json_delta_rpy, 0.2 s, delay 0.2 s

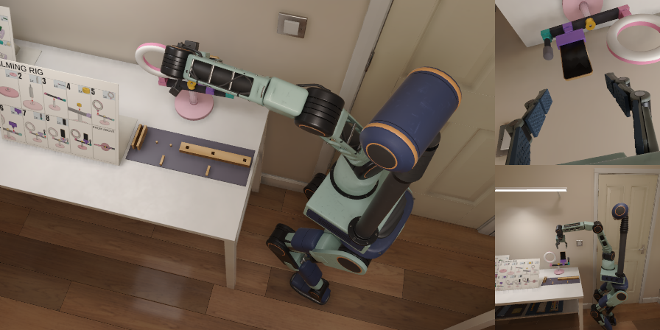R 560 69 362, 27 -58 -77, 91 42 0, 88. Base. Camera -65 740 1511, 25 -37 -89, -81 -59 2

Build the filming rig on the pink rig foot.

{"done": true}
